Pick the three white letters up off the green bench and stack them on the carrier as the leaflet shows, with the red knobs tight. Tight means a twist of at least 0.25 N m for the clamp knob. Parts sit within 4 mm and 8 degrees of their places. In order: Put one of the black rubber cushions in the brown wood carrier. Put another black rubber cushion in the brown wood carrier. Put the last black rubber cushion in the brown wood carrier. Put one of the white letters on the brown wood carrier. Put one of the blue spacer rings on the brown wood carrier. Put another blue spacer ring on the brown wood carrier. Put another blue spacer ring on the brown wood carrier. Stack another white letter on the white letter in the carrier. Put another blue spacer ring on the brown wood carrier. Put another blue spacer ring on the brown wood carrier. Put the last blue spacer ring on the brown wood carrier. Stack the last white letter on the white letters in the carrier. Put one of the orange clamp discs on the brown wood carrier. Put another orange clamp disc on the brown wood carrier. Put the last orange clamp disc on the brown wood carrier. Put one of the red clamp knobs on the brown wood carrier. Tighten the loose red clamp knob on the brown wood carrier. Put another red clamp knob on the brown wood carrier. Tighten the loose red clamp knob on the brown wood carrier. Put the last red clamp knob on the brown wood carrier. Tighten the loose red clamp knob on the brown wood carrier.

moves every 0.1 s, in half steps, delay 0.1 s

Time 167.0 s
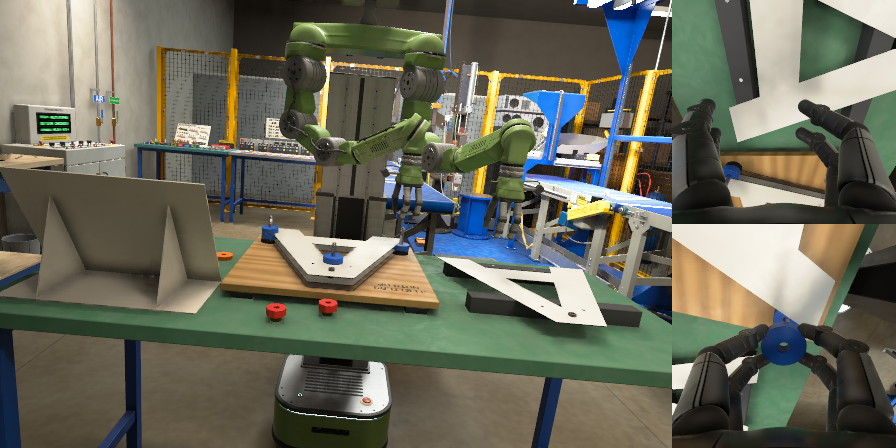C512 R556561582500600500477500597030t519477645i518522645m482522645r482477645e496521625 L615559542500600500494500400090t518523646i518417643m482416642r482523646e583517609

R498522506i502485495m502484494r502516495
R499514502i502485495m502484494r502516495
Ri502485495m502484494r502516495
R499500502i502485495m502484494r502516495
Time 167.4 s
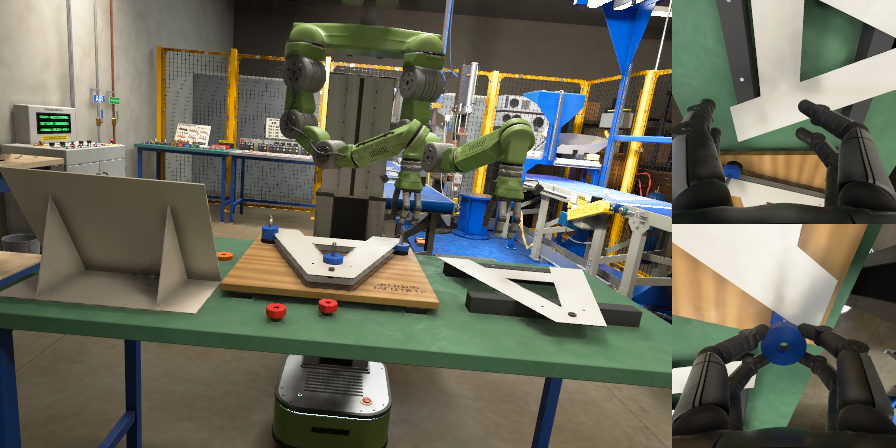C512 R557564582500600500477500597030t519477645i518522645m482522645r482477645e496523626 L615559542500600500494500400090t518523646i518417643m482416642r482523646e583517609

Ri502485495m502484494r502516495
Ri502485495m502484494r502516495
Ri502485495m502484494r502516494
Ri502485495m502484494r502516494
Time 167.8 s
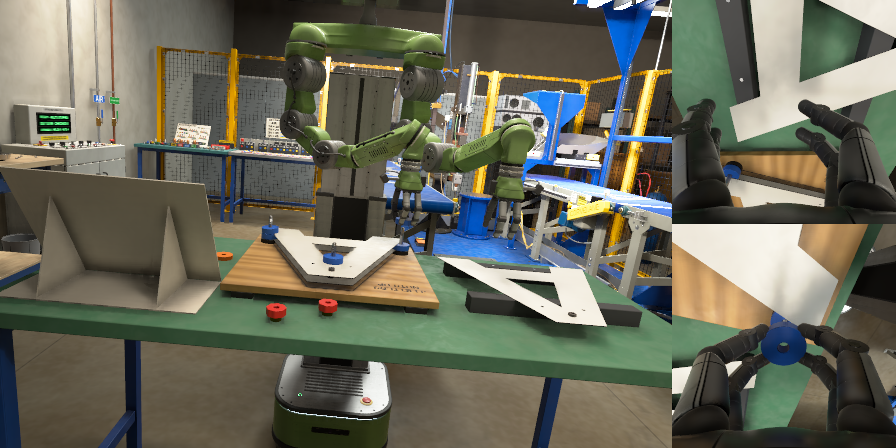C512 R557564582500600500477500597030t519477645i518522645m482522645r482477645e496523626 L615559542500600500494500400090t518523646i518417643m482416642r482523646e583517609

R496498502i502485495m502484494r502516495
Ri502485495m502484494r502516495
Ri502485495m502484494r502516495
Ri502485495m502484494r502516495
Ri502485495m502484494r502516495
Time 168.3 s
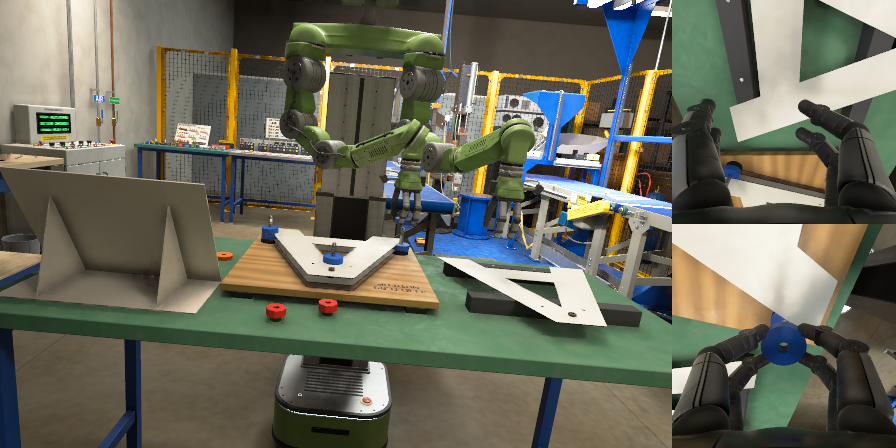C512 R556564582500600500477500597030t519477645i518522645m482522645r482477645e496523626 L615559542500600500494500400090t518523646i518417643m482416642r482523646e583517609

R499504504i502485495m502484494r502516495
R498514506i502485495m502484494r502516495e501518498
R498524506i502485495m502484494r502516495e500522500
R499532504i502485495m502484494r502516495
R499536502i502485495m502484494r502516495
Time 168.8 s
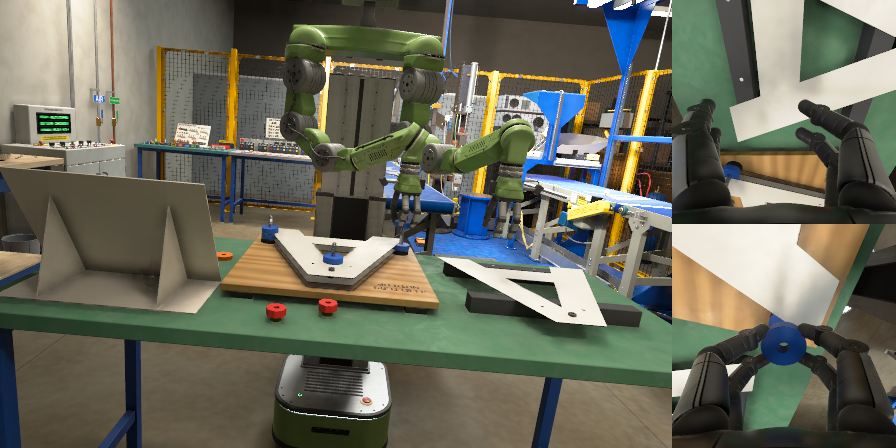C512 R556567583500600500477500597030t519477645i518522645m482522645r482477645e496526626 L615559542500600500495500400090t518523646i518417643m482416642r482523646e583518609

R498540503i502485495m502484494r502516495
R498542503i502485495m502484494r502516495
R499536502i502485495m502484494r502516494
R498528503i502485495m502484494r502516494
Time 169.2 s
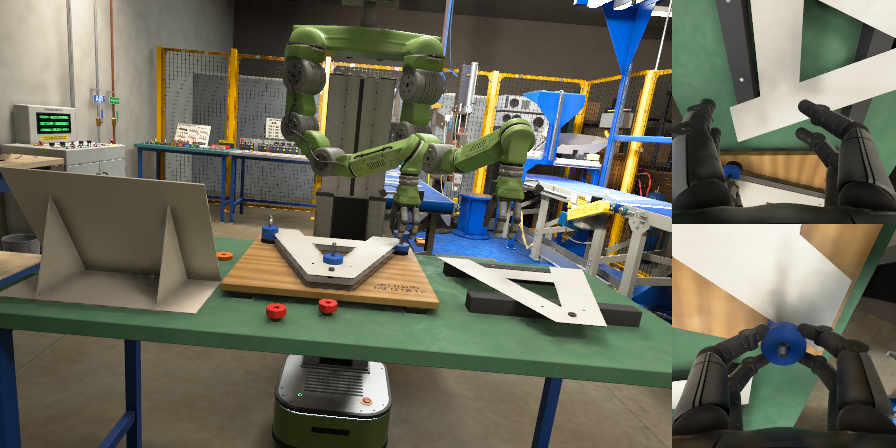C512 R556576583500600500477500597030t519477645i518522645m482522645r482477645e495529627 L615559542500600500494500400090t518523646i518417643m482416642r482523646e583518609

R498514503i502485495m502484494r502516494
Ri502485495m502484494r502516495
Ri502486496m502484495r502516495
Ri502486496m502484495r502516495
Rt499506498i502491497m502490497r502510497 L500500503
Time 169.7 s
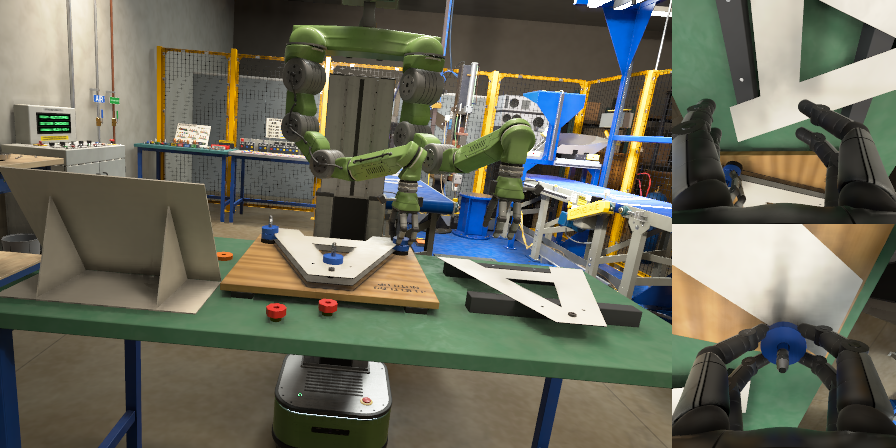C512 R556580583500600500477500597030t519477645i518522645m482522645r482477645e494531627 L615559542500600500494500400090t518523646i518417643m482416642r482523646e583518609

R499500502t500501500i500498500m500498500r500502500 L508504499
Rt500499500i500501500m500501500r500499500 L518510494503500500500
Rt500499500i500502500m500501500r500499500 L533520488506498499500
R499494502t500498500i500502500m500502500r500498500 L548530482507498498500
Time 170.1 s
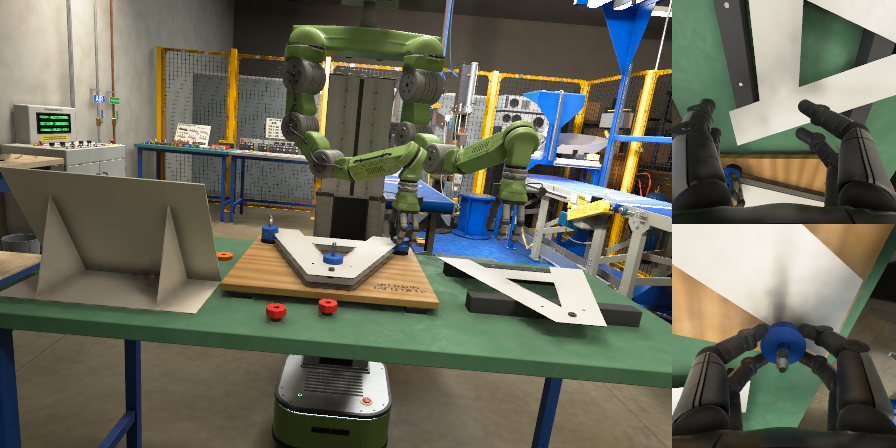C512 R556580583500600500477500597032t519475646i518523645m482523646r482475646e494531627 L618561541500600502495502400090t518523646i518417643m482416642r482523646e584518608

R499482502t500498500i500503500m500503500r500498500 L560538476508498499500
R499462502t499492500i500509500m500509500r500492500 L564542474508496499500
R496438502t499484500i500517500m500517500r500484500 L557540479507496498500
R492428501500502500500t499483501i500518501m500518501r500483501 L542532485504498498500
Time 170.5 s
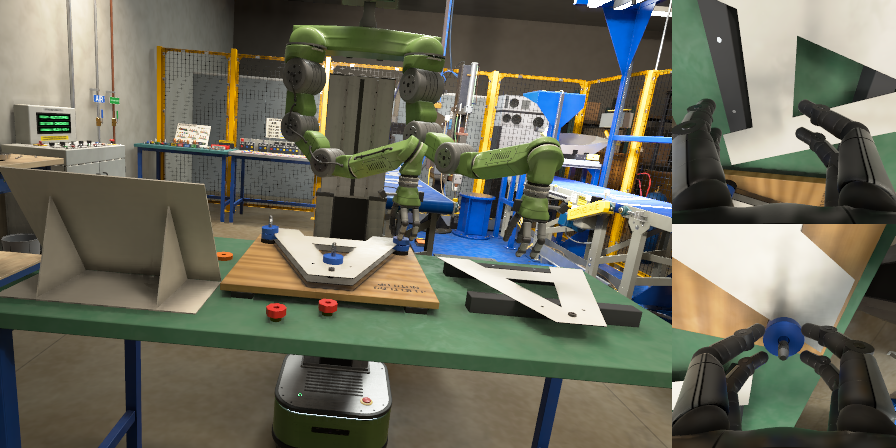C512 R556572583500600500477500597050t518466646i518532646m482532646r482468646e495528627 L633571536499599510497510401090t518523646i518417643m482416642r482523646e594515596

R478440495t500489501i500512501m500512501 L523522493
R456462491502502501500r500495500e483472499 L510512497e505504497
R429482479502502501500 L502504501
R407496472500504500500
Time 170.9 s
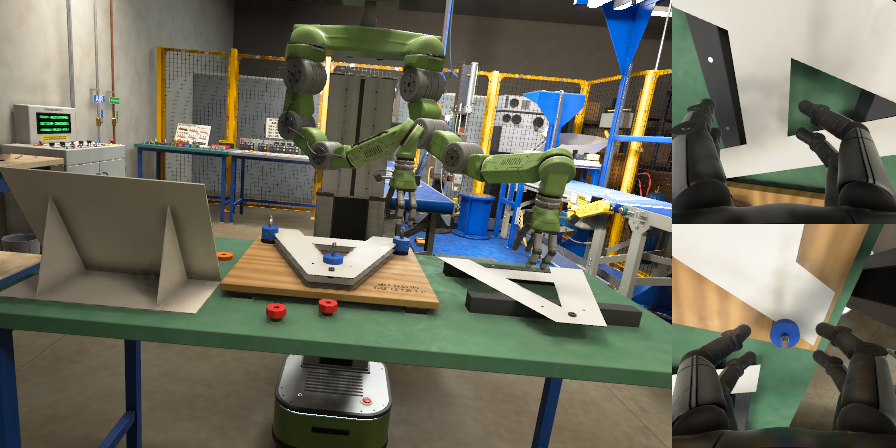C512 R548563580500600500478500598072t518456647i518544647m482544647r482456647e491523627 L637575534500599511497511401090t518523646i518417643m482416642r482523646e597514594

R395504468500504500500
R394506466500504503500
R392508465500506503500
R394508466499506502500
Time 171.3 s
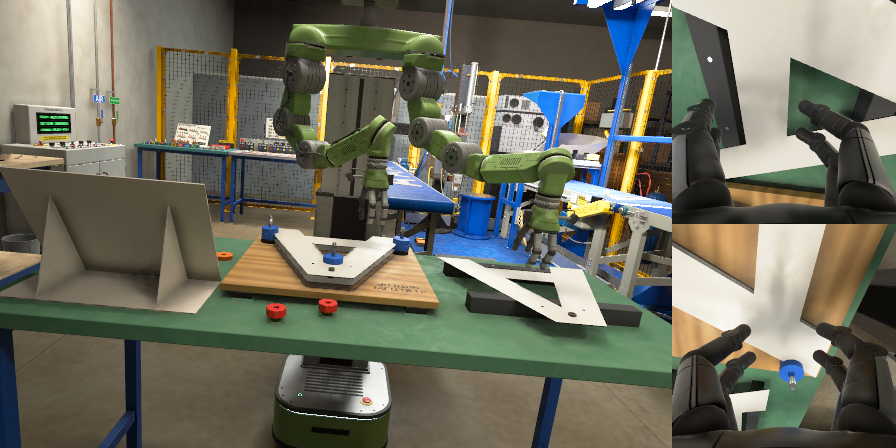C512 R525564572501600501482500598072t518456647i518544647m482544647r482456646e480524631 L637575534500599510497510401090t518523646i518417643m482416642r482523646e597515594

R392508465499504502500
R391508467499504502500
R391508467499506502500
R393506468500506503500
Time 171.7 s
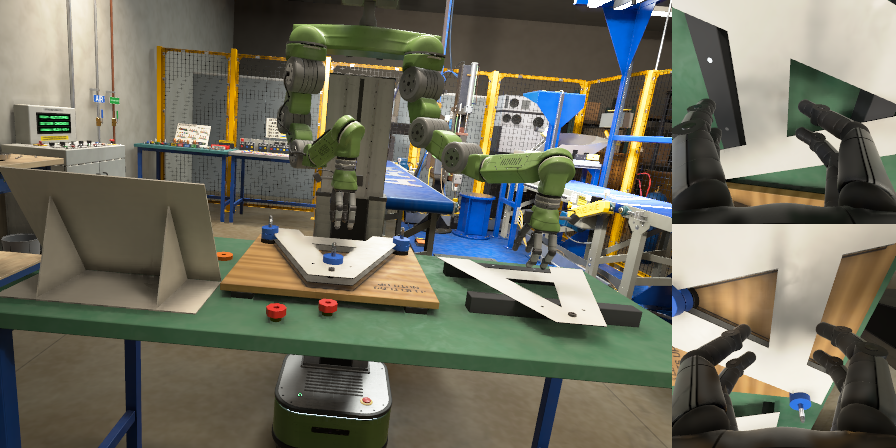C512 R505566565501600500485500599072t518456647i518544647m482544647r482456646e475525633 L637575534500599510497510401090t518523646i518417643m482416642r482523646e597515594

R391506469500504503500
R390506471499504502500
R390504474499504502500
R389502478499506502500
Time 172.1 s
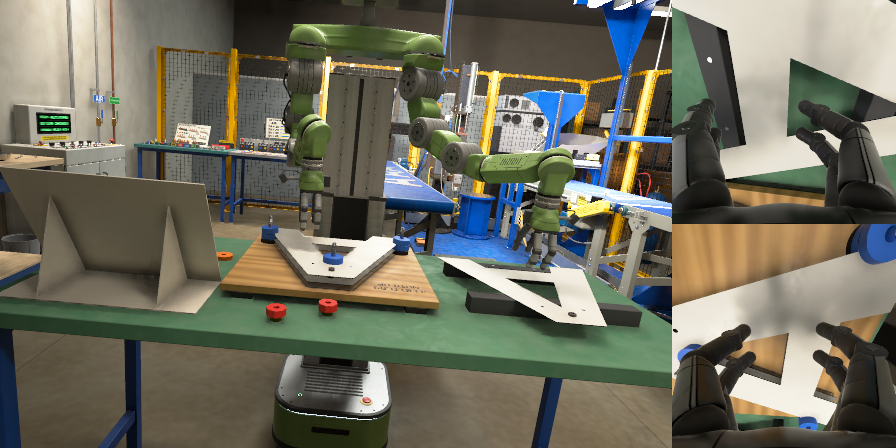C512 R479567558501600501489499599072t518456647i518544647m482544647r482456646e470524632 L637575534500599510497510401090t518523646i518417643m482416642r482523646e597515594

R386498486
R386494496500504503500
R387490504499506504500
R386488511498506503500
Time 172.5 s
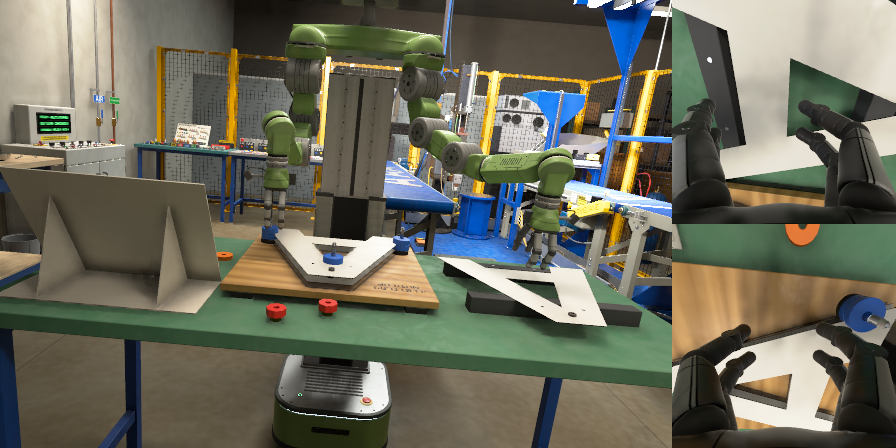C512 R458567555501600501492499600072t518456647i518544647m482544647r482456646e467523630 L637575534500599510497510401090t518523646i518417643m482416642r482523646e597515594

R386486514499504502500
R385486516500504503500
R386484514500506503500
R388484515 L499500502
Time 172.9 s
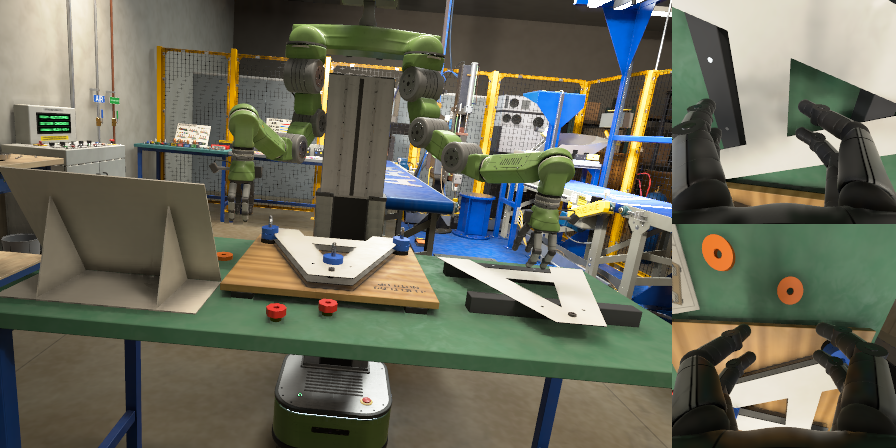C512 R434564558501600500496500600072t518456647i518544647m482544647r482456646e462520628 L637575534500599510497510401090t518523646i518417643m482416642r482523646e597515594

R388484515500504503500
R388484518500506503500
R388484518499506502500
R388484518499504502500
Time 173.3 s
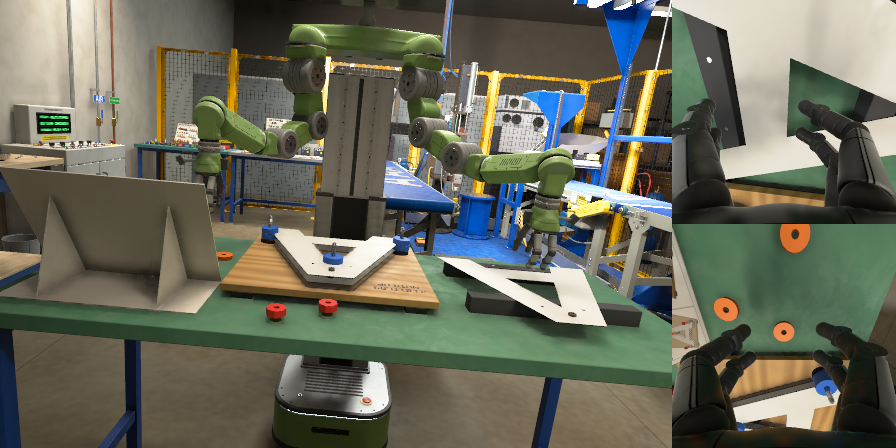C512 R410561561501600500500500600072t518456647i518544647m482544647r482456646e454517623 L637575534500599510497510401090t518523646i518417643m482416642r482523646e597515594

R388484518500504503500
R392484516500504503500
R401486515499504502500
R420494513
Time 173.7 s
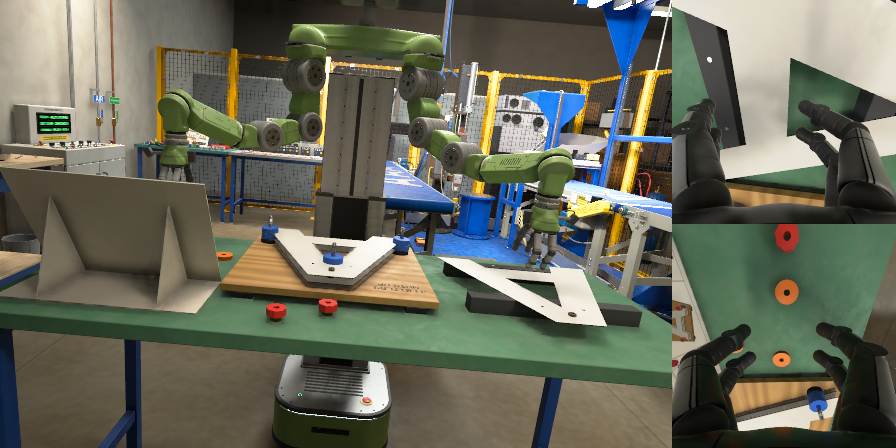C512 R387558564501600500503500600072t518456647i518544647m482544647r482456646e441512618 L637575534500599510497510401090t518523646i518417643m482416642r482523646e597515594

R448506510500502503500
R475512506 L500498503
hold
R500500500
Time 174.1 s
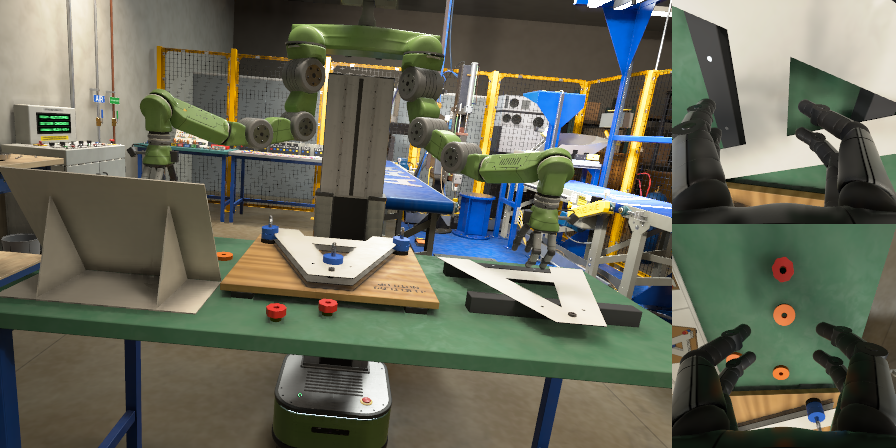C512 R377559566500600501504499600072t518456647i518544647m482544647r482456646e434510616 L636575534500599510497510401090t518523646i518417643m482416642r482523646e597515594

hold
hold
hold
hold
R502500501 L498498503
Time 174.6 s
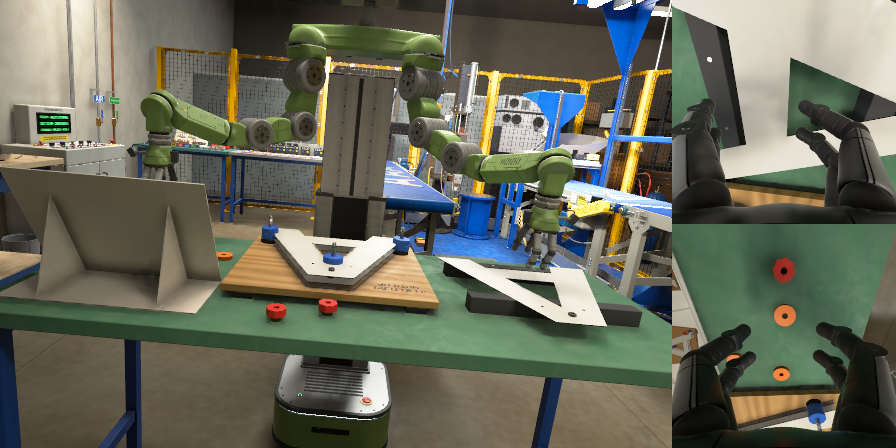C512 R377559565500600500504500600072t518456647i518544647m482544647r482456646e434510615 L636575534500599510497510401090t518523646i518417643m482416642r482523646e597515594

hold
L499500502
hold
hold
L500506503
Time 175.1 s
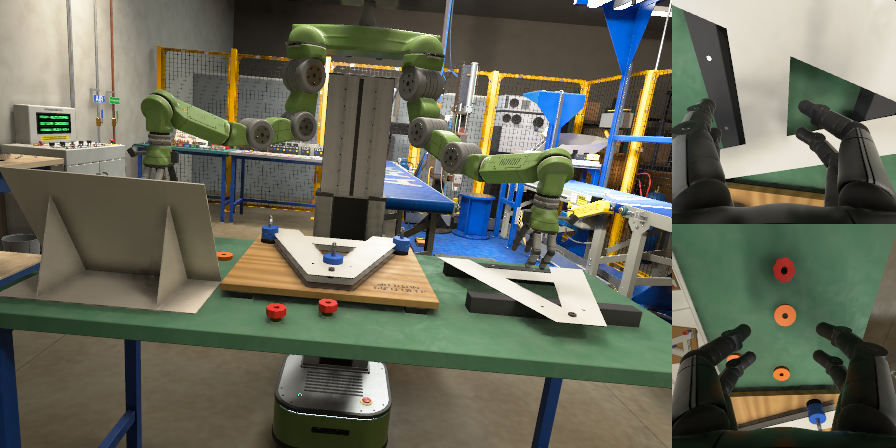C512 R377559565500600500504500600072t518456647i518544647m482544647r482456646e434510615 L636575534500599510497510401090t518523646i518417643m482416642r482523646e596515594

L501518506
L504532508
L507544508501500498500
L504550508
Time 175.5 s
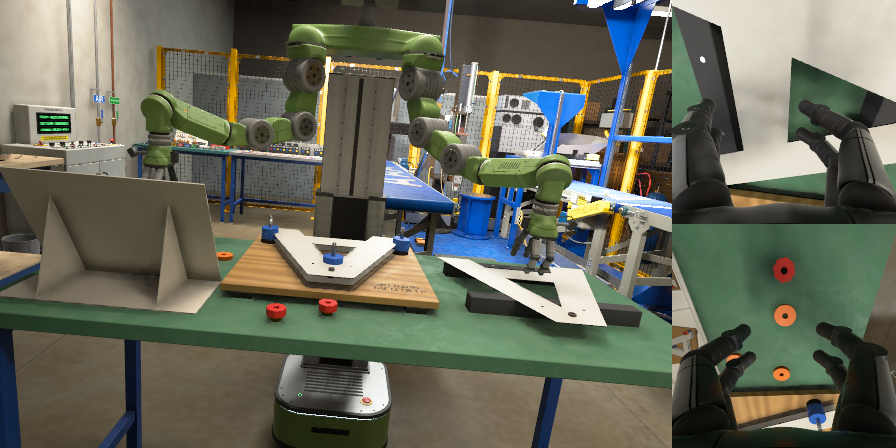C512 R377559565500600500504500600072t518456647i518544647m482544647r482456646e434510615 L637582535500599511497511401090t518523646i518417643m482416642r482523646e597517594

R502498501 L502548504
L502538504
L500522503
L500510503
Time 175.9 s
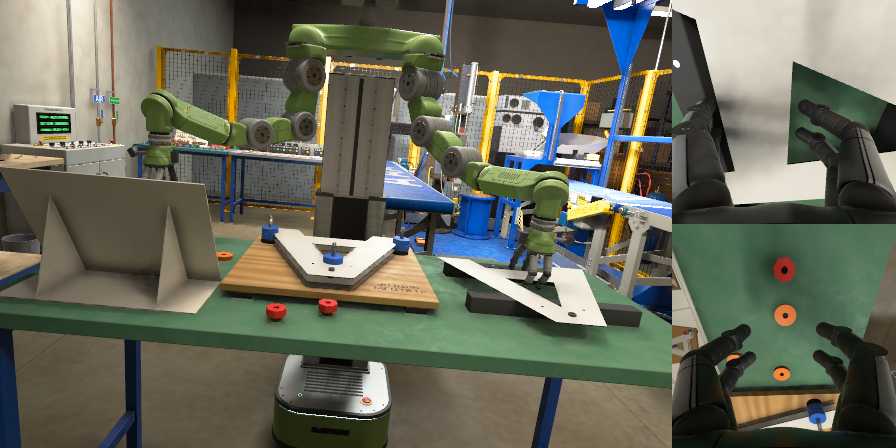C512 R377559565500600500504500600072t518456647i518544647m482544647r482456646e434510615 L637590535500599511497511401090t518523646i518417643m482416642r482523646e597518594

L499502502
L498502499m500501501
L499500494
L499500489m500502501
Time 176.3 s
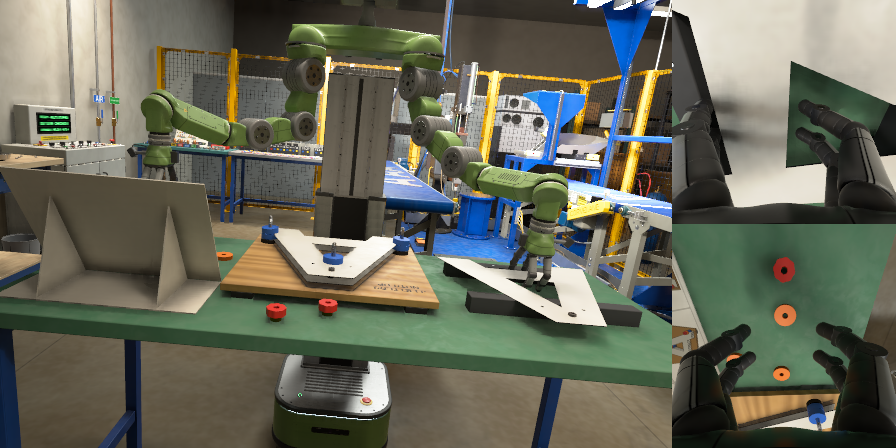C512 R377559565500600500504500600072t518456647i518544647m482544647r482456646e434510615 L637591535500599512497512401092t518523646i518415642m482415642r482523646e597518593

L500498484i500503501m500504502
L500498484i500506503m500507504
L500498484i500509504m500510505
L500498490
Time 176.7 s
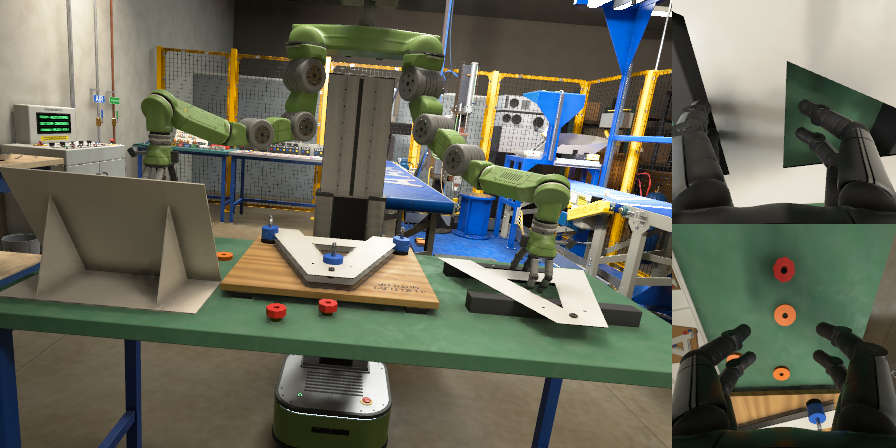C512 R377559565500600500504500600072t518456647i518544647m482544647r482456646e434510615 L637591532500599512498512401093t518523646i518414641m482414641r482523646e598516591

L501498498
L500498513
L501498524
L501500521i500498499m500497498
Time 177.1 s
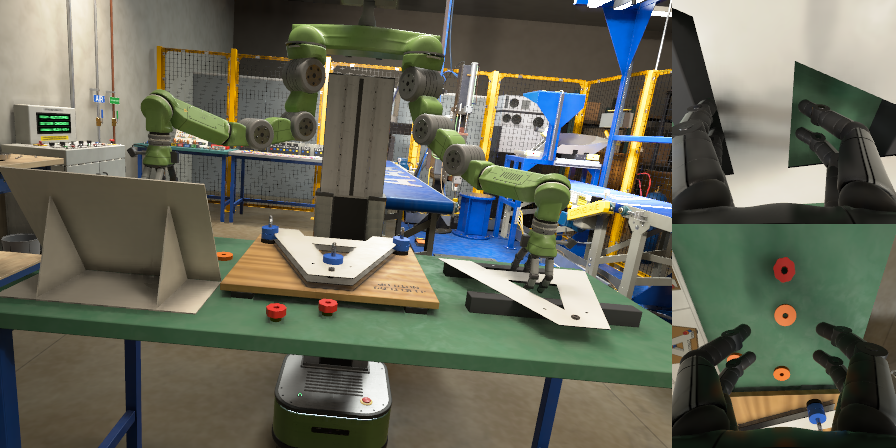C512 R377559565500600500504500600072t518456647i518544647m482544647r482456646e434510615 L637591534501599511497511401087t518523646i518421644m482421645r482523646e597517592

Li500496499
Lm500495498
hold
hold
L500498497
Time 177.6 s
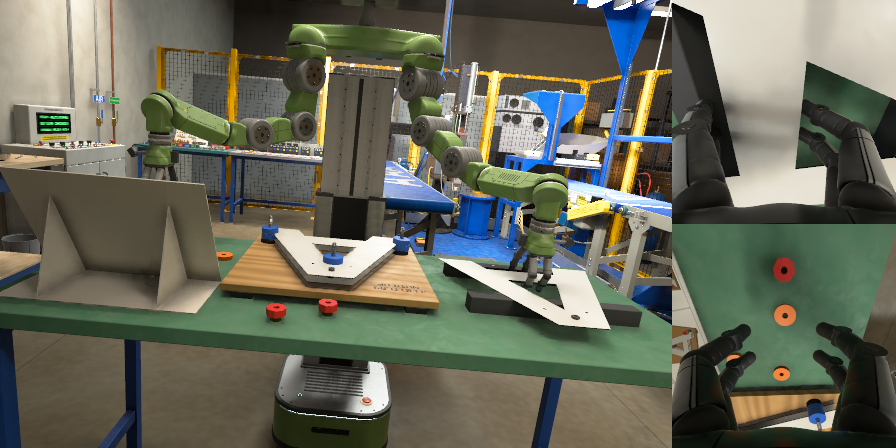C512 R377559565500600500504500600072t518456647i518544647m482544647r482456646e434510615 L637591535501599511497511401091t518523646i518417643m482416642r482523646e597518593

L499498492
hold
hold
hold
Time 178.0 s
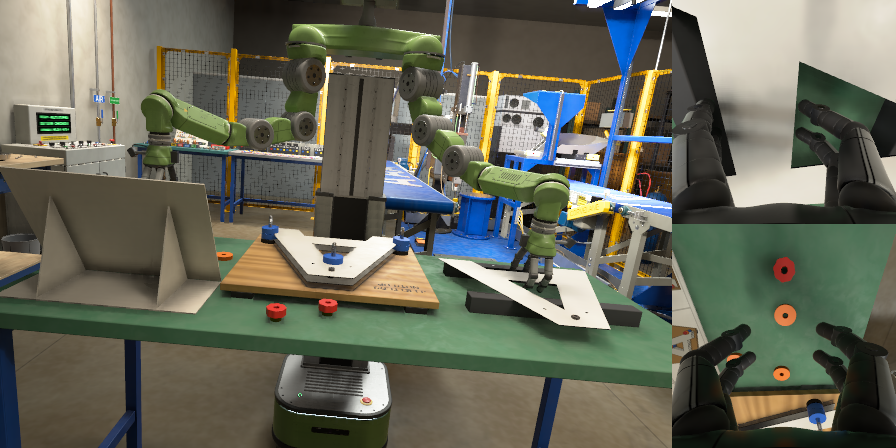C512 R377559565500600500504500600072t518456647i518544647m482544647r482456646e434510615 L637591533501599511497511401091t518523646i518417643m482416642r482523646e597517592

hold
Lt500488500i500505502m500505502r500492500
Lt500478491i500508503m500507503r500488496
Lt500477489i500513506m500513506r500488496
Lt500478486i500513505m500512505r500488495
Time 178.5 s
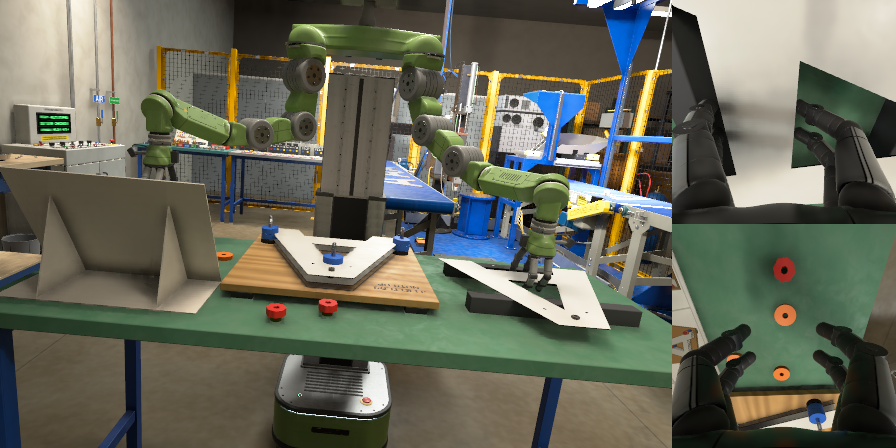C512 R377559565500600500504500600072t518456647i518544647m482544647r482456646e434510615 L637591533501599511497511401076t518512645i518421644m482420644r482517646e597517592

L502496501t500479485i500513505m500513505r500489495
Lr500489494
Li500515505m500514505r500489494
Li500517506m500516506r500489494
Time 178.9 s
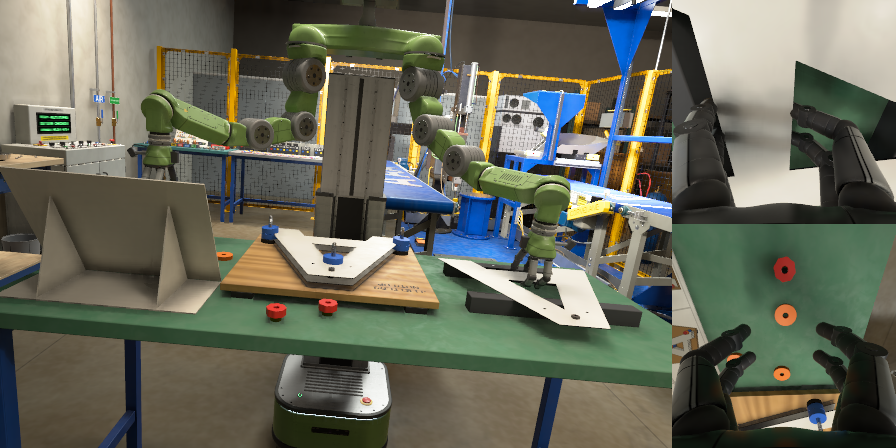C512 R377559565500600501504499600072t518456647i518544647m482544647r482456646e434510616 L637592533500599513497513401070t519506640i518420644m482420644r482504640e598517591

Lr500489494
Lt500483488i500518507m500517507r500489494
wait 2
L500484500
L500476500
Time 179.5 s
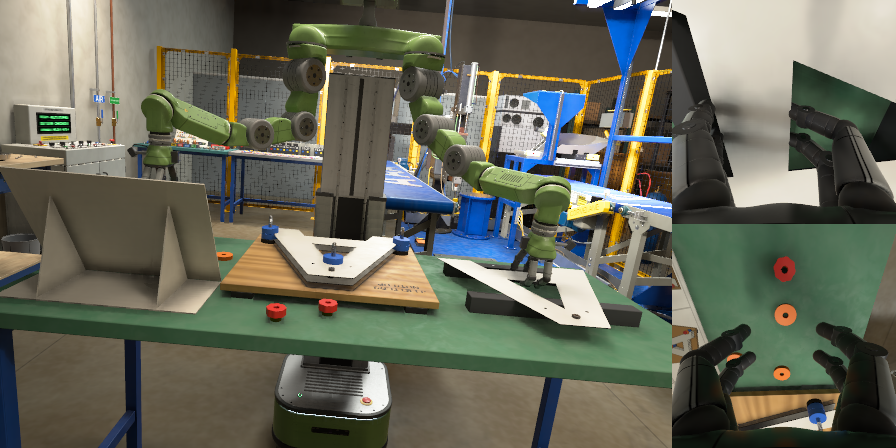C512 R378559565500600501504500600072t518456647i518544647m482544647r482456646e434510616 L637592534500599513497513401070t519504639i518419643m482419644r482501639e598516591

L500464500
L499452502
L493440502i500516507
L489424501r500491495
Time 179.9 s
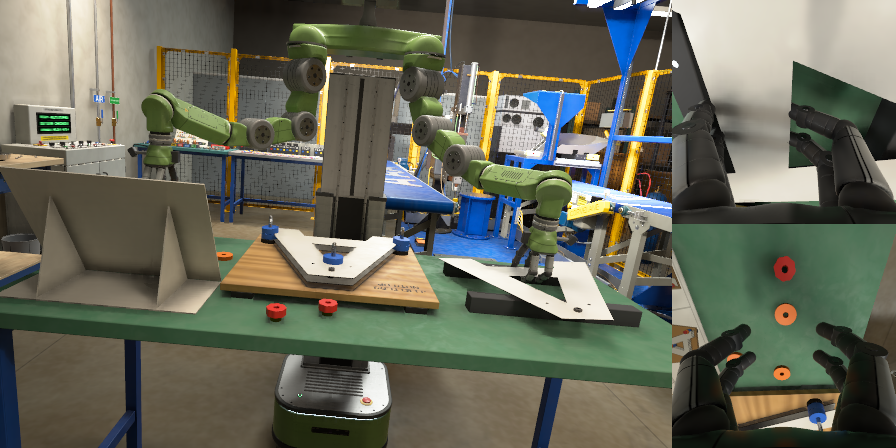C512 R378559565500600501504499600072t518456647i518544647m482544647r482456646e434510616 L637586534500599513497513401069t519504639i518419643m482420644r482502640e597516593

L486428502
L486444502i500517507r500491494
L488462503
L494472501
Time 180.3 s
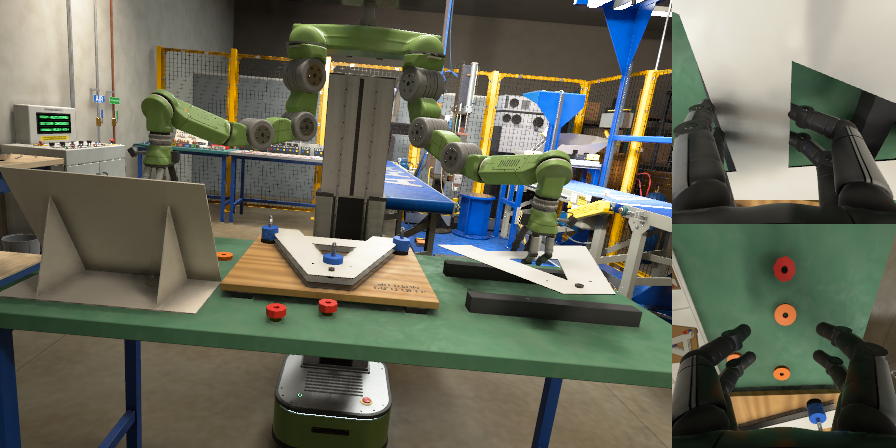C512 R378559565500600500504500600072t518456647i518544647m482544647r482456646e434510616 L635576534501599512497512401069t519503639i518418643m482420644r482502640e596515593

L497482500
hold
hold
L499488504
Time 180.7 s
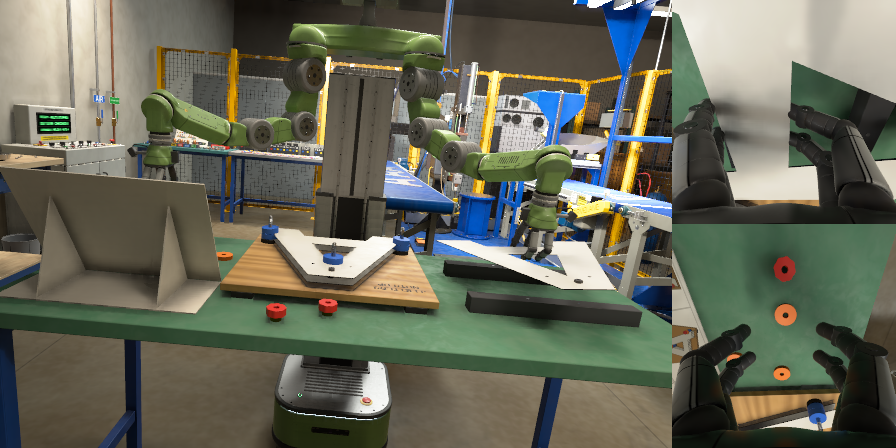C512 R378559565500600501504499600072t518456647i518544647m482544647r482456646e434510616 L634573533501599513497513401069t519503639i518418643m482420644r482502640e595514593

L496488505
L491484505
L479478507
L464468510
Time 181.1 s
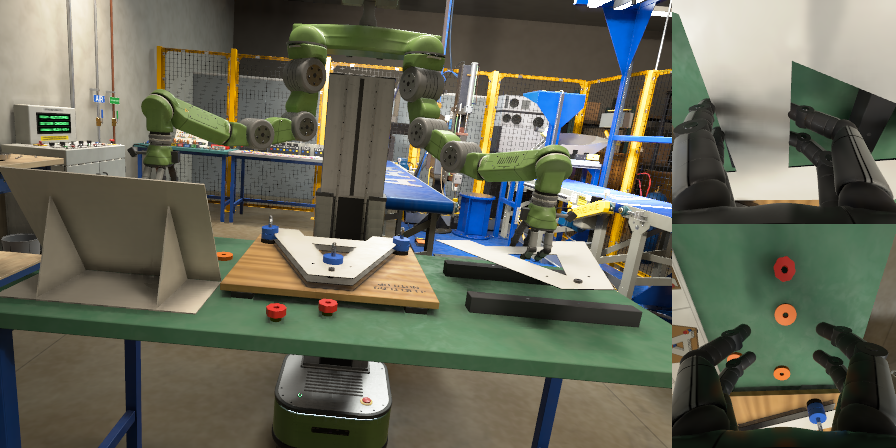C512 R378559565500600500504500600072t518456647i518544647m482544647r482456646e434510616 L634573534500599513497513401069t519503639i518418643m482420644r482502640e595514593

L446462516
L428454519496500502500
L416452522498500503500
L407452523
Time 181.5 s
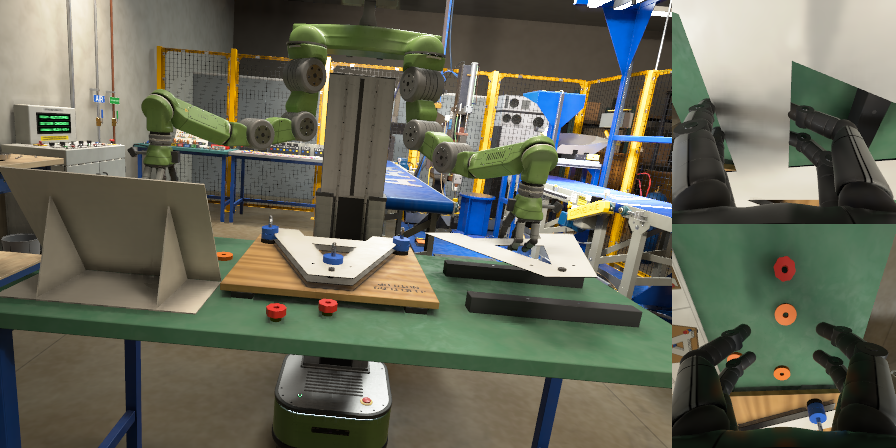C512 R378559565500600501504499600072t518456647i518544647m482544647r482456646e434510616 L621566537500599512498512401069t519503639i518418643m482420644r482502640e587515599

L406460525500500503500
L403470525
L403480525
L402486527499502504500
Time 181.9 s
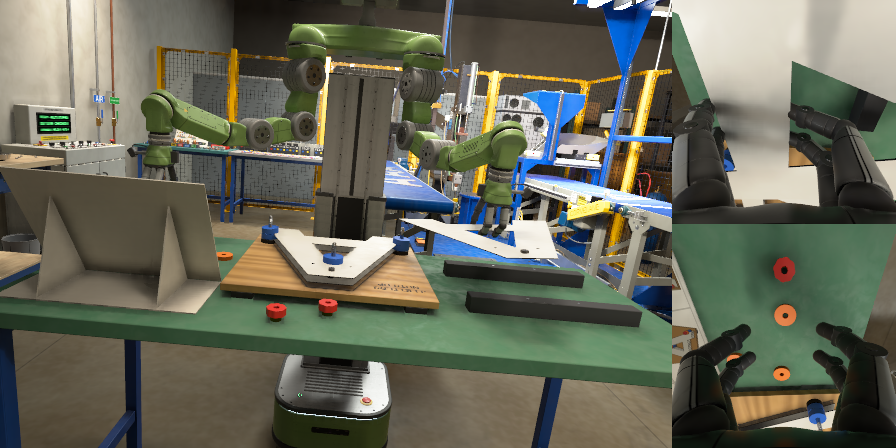C512 R377559565500600501504500600072t518456647i518544647m482544647r482456646e434510616 L603561541500599513497513401069t519503639i518418643m482420644r482502640e580514604

L402490527
L402494527
L402494527499500504500
L402494527
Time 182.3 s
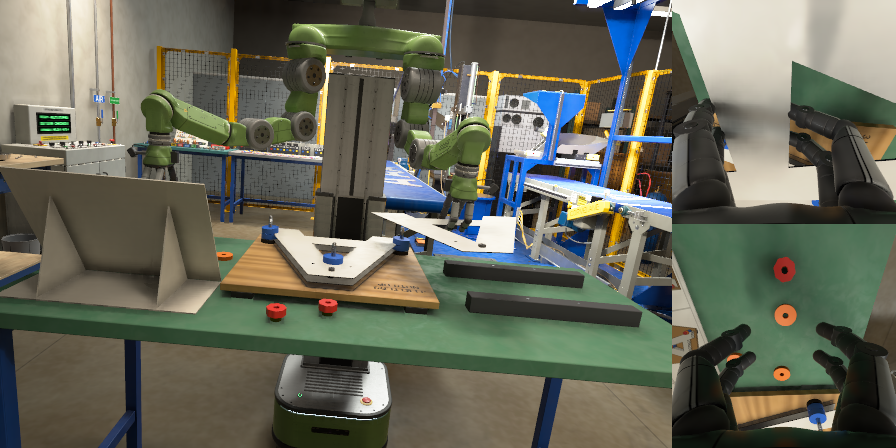C512 R377559565500600501504499600072t518456647i518544647m482544647r482456646e434510615 L582560545499599514496514401069t519503639i518418643m482420644r482502640e572515611

L402494527
L404494528499500502500
L405492526499500504500
L405492526
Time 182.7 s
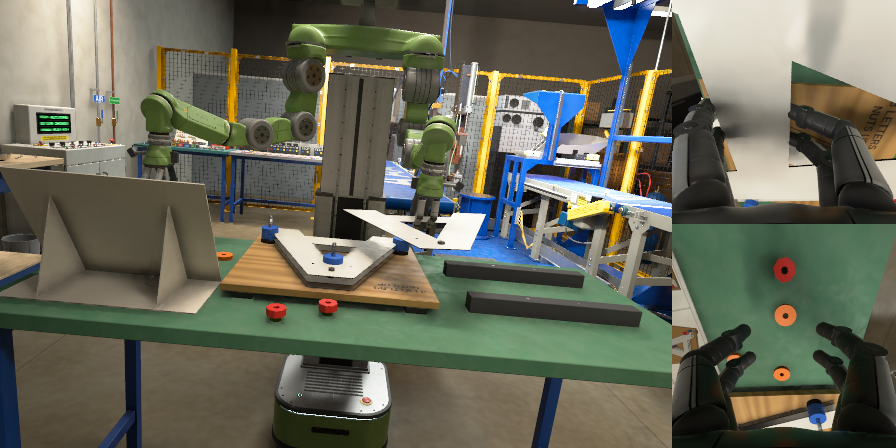C512 R377559565500600501504499600072t518456647i518544647m482544647r482456646e434510615 L558561551497599516496516401069t519503639i518418643m482420644r482502640e565516617

L405492526498500503500
L405490526498502503500
L405490526499502504500
L405494526
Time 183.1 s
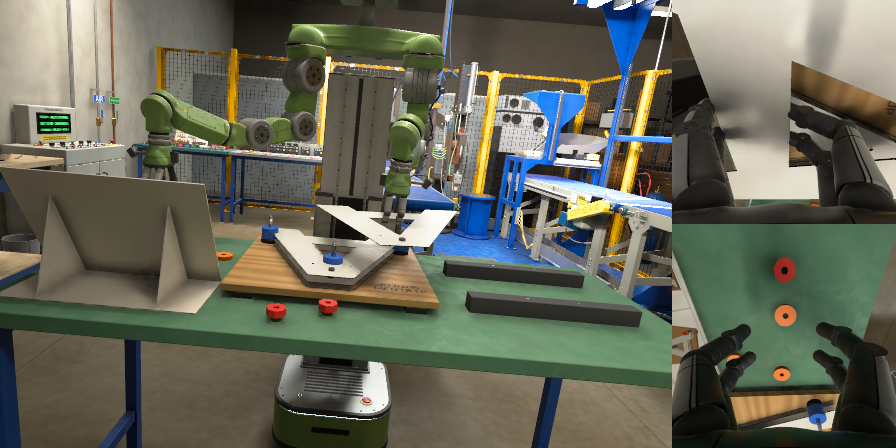C512 R377559565500600501504499600072t518456647i518544647m482544647r482456646e434510615 L540561555496598517496517402069t519503639i518418643m482420644r482503640e561516618

L406498525498500503500
L409504524498500503500
L412510524
L424514521
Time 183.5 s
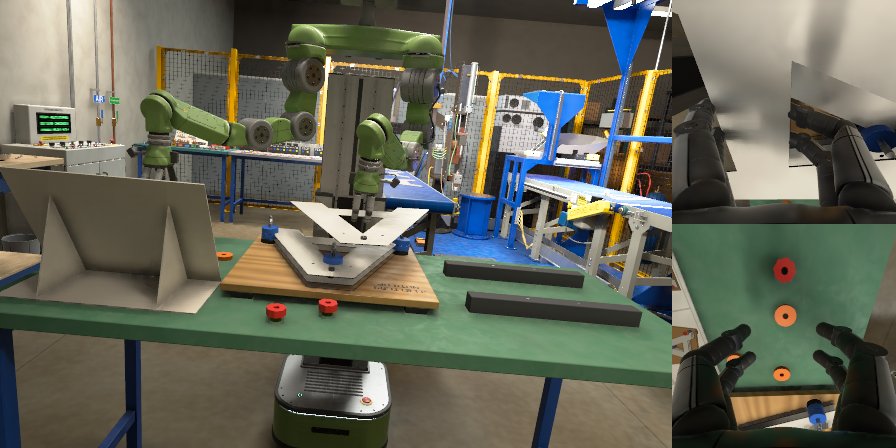C512 R377560565500600500504500600072t518456647i518544647m482544647r482456646e434510615 L519563560495598519495518402069t519503639i518418643m482420644r482502640e555519617

L439514518496500505500
L463512511
L482508506
L495500503
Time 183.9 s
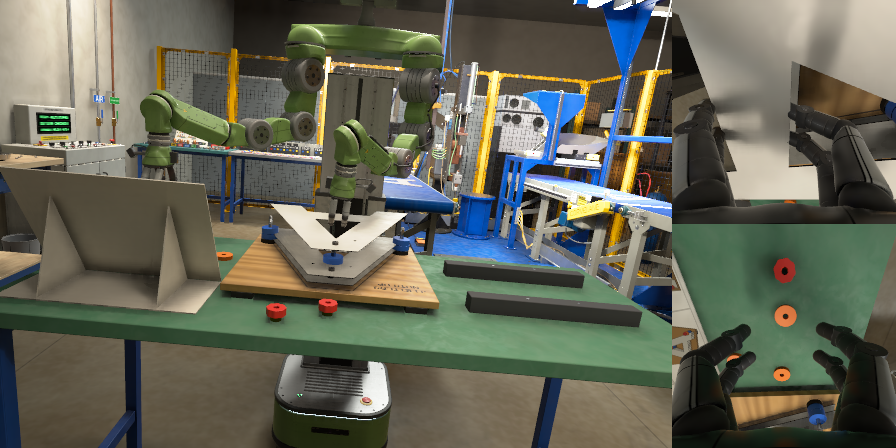C512 R377560565500600500504500600072t518456647i518544647m482544647r482456646e434510616 L505568564494598519495519402069t519503639i518418643m482420644r482502640e550524615

hold
hold
hold
hold
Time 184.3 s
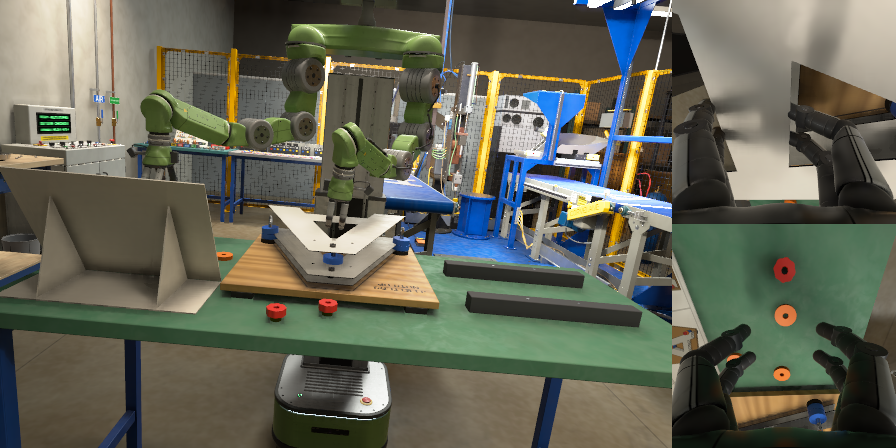C512 R377559565500600500504500600072t518456647i518544647m482544647r482456646e434510616 L504569564494598519495519402069t519503639i518418643m482420644r482503640e550526615

hold
L504488501
hold
hold
hold
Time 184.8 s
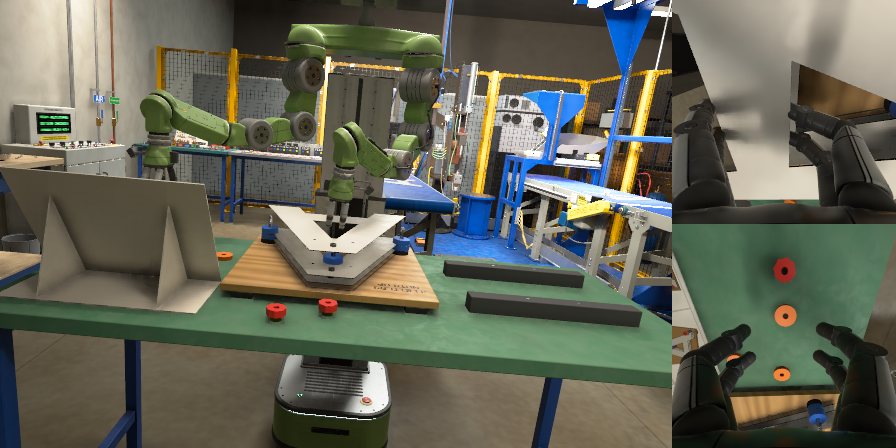C512 R377560565500600500504500600072t518456647i518544647m482544647r482456646e434510616 L504569564493598519495519402069t519503639i518418643m482420644r482503640e550525615

L504494498
L505496497
L504500498
L503502500497500500500e502504501
L503508500499500502500e500502500
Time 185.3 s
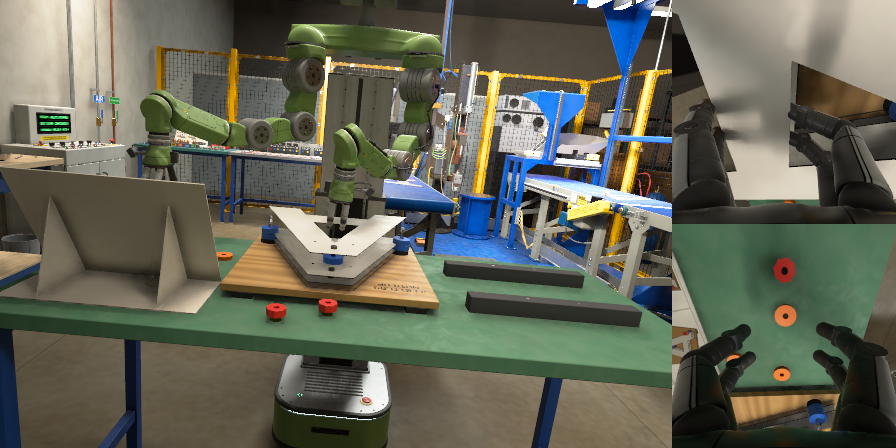C512 R377560565500600500504500600072t518456647i518544647m482544647r482456646e434510616 L505570563493598519495519402069t519503639i518418643m482420645r482503640e550526615

L503512500499500502500e503502500
L502512501
L502508501497500500500
L502506501
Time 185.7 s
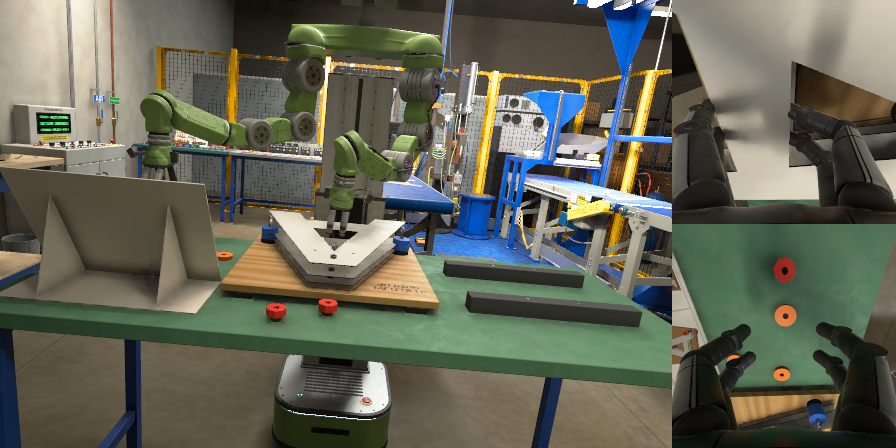C512 R377560565500600500504500600072t518456647i518544647m482544647r482456646e434510616 L505575563493597521495521402069t519503639i518418643m482420645r482503640e550527614

L503506502
L503502505
L503500510
L501500508493500499500
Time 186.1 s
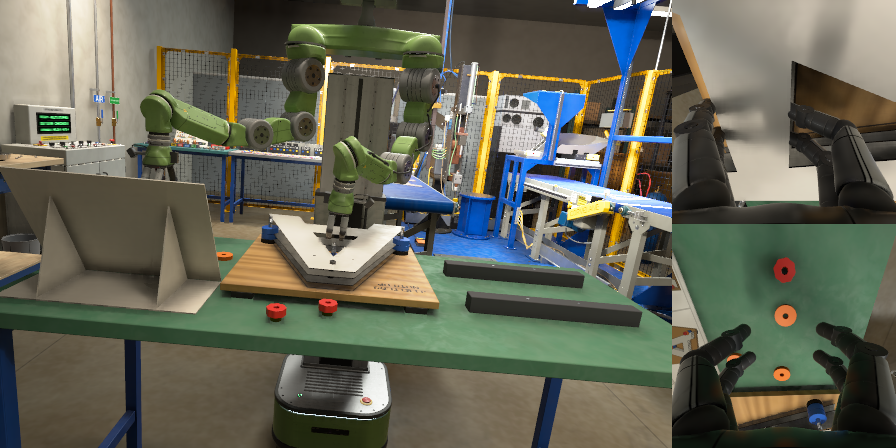C512 R377560565500600500504500600072t518456647i518544647m482544647r482456646e434510616 L505578563493597522495522402069t519503639i518418643m482420645r482503640e550528615

L502502504490500500500
L503504500487500500500
L501504498486500502500
L503500500
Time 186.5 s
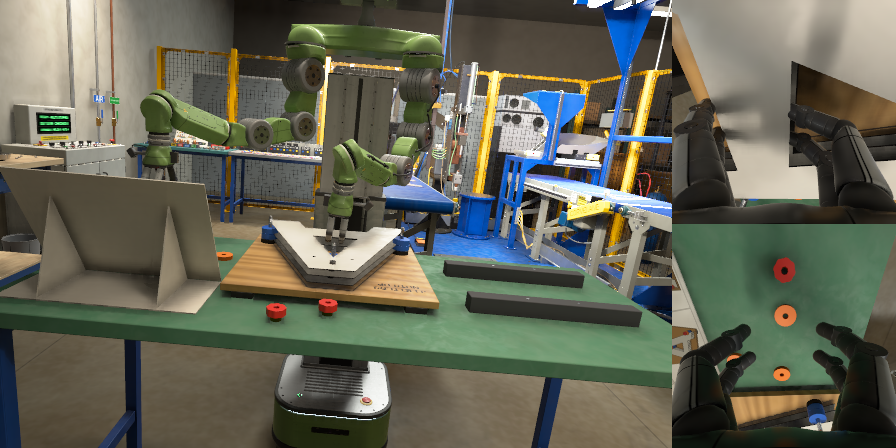C512 R377560565500600500504500600072t518456647i518544647m482544647r482456646e434510616 L505580564493598518495518402069t519503638i518418643m482420645r482503640e551530617

hold
hold
hold
Lt500510500i500498499m500495497r500509503
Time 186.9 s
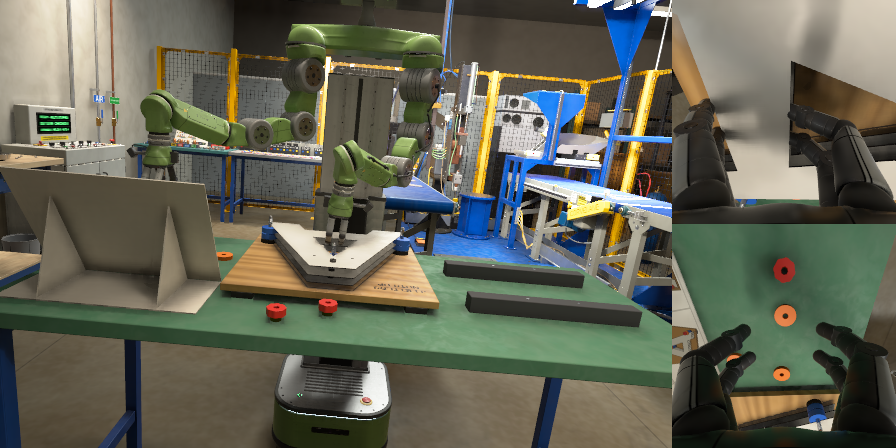C512 R377559565500600500504500600072t518456647i518544647m482544647r482456646e434510615 L505581563493599516495515401068t519502638i518418643m482420645r482502640e551531618

Lt500508499i500497499m500492496r500510504
Lt500508498i500497498m500490494r500511504
Lt500509498i500499499m500495497r500511503
L502506504501500498500t500508499i500501500m500502501r500510502
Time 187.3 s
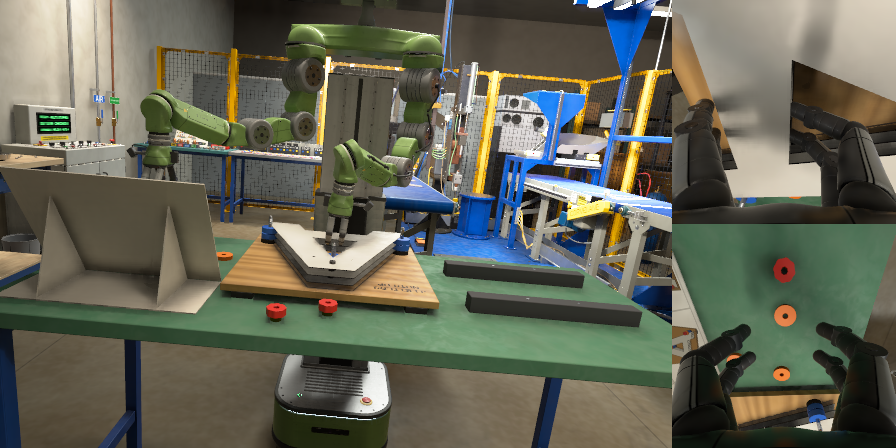C512 R377559565500600500504500600072t518456647i518544647m482544647r482456646e434510615 L505581563493599514495514401080t519511638i518416642m482413641r482511643e551531618

L502508504503500500500t500505501i500501501m500505503r500509502
Lt500502506r500510502
Lt500498505i500501500r500505501
Lt500500505m500501500r500502501
